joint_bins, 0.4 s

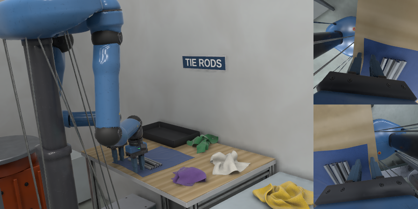R joints -40 -23 110 0 -87 -49, 242 -84 886, 0 0 -100, -100 2 0, 28. L joints -36 -24 111 0 -87 -54, 243 97 886, 0 0 -100, 100 -1 0, 26. Torso joints 845. Base. Camera -632 -1452 1544, 58 78 -22, 79 -61 -9

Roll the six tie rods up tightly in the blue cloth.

130 130 124 128 130 126 76 131 131 124 128 129 125 72 128 128 128 128
